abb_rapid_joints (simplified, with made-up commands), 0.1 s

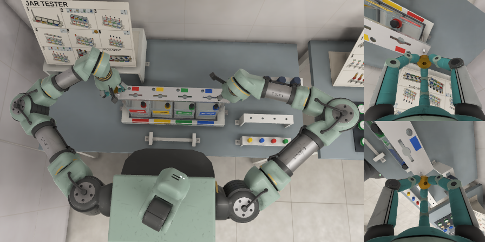R joints 108 51 -106 127 -123 93 -72, 447 -226 288, 23 1 -97, 49 -86 11, 20, tips 0 -18 146, 14 9 145, -18 9 146. L joints 78 46 -66 114 -143 137 158, 449 230 287, 0 0 -100, -80 60 0, 23, tips 0 19 146, 17 -10 145, -17 -10 146. Torso joints 421. Base. Camera 80 -44 1283, 24 0 -97, 3 -100 0
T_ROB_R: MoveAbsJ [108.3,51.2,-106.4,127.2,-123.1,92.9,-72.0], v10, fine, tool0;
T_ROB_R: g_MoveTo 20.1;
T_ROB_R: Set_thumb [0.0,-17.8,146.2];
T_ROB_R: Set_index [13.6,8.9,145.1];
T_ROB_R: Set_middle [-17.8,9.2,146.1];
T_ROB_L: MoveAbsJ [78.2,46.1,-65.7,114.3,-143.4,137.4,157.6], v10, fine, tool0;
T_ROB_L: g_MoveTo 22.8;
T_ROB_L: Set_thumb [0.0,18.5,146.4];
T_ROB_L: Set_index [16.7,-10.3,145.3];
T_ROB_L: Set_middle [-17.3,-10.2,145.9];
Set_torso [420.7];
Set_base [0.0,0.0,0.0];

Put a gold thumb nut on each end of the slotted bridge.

T_ROB_R: MoveAbsJ [108.1,52.2,-107.0,131.8,-129.7,92.4,-67.1], v200, fine, tool0;
T_ROB_R: g_MoveTo 5.0;
T_ROB_R: Set_thumb [0.0,-3.6,139.4];
T_ROB_R: Set_index [1.4,2.0,137.3];
T_ROB_R: Set_middle [-0.8,-4.8,135.8];
T_ROB_L: g_MoveTo 8.1;
T_ROB_L: Set_thumb [0.0,2.7,138.4];
T_ROB_L: Set_index [1.6,0.5,136.4];
T_ROB_L: Set_middle [-0.5,1.7,135.9];
Set_base [0.0,-0.1,0.0];
